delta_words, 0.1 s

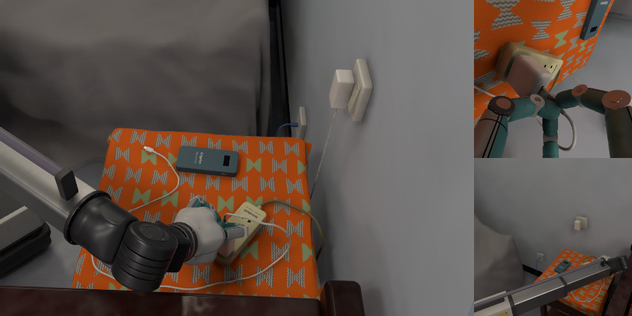R 21 721 495, 43 63 65, 38 -78 50, 4, tips 0 0 129, 14 4 133, -14 4 133. Camera 1382, 5 74 67, 100 -6 0

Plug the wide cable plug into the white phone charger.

R up 1 tipaway 0 close 4t500500499i489498493m512498493
